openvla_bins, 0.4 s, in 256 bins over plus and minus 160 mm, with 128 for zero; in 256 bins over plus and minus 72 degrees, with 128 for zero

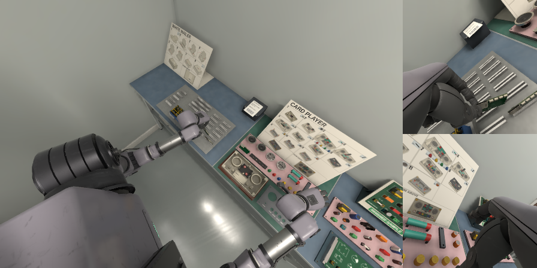R 488 284 674, 39 37 84, 89 -40 -24, 96, tips 15 -12 123, 26 105 124, 5 106 125, -16 106 122, -40 102 103. L 10 -49 872, -5 37 93, -74 62 -28, 0, tips 22 -39 124, 21 -54 125, 5 -36 72, -11 -33 67, -26 -32 63. Base. Camera 869, 0 -43 -90

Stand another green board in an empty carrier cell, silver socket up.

128 128 128 128 128 128 255 128 128 128 128 128 128 128 128 128 128 128 128 128 128 128 93 100 107 173 93 147 2 128 128 128 128 128 128 128 128 128 128 128 128 128 128 128 128 128 128
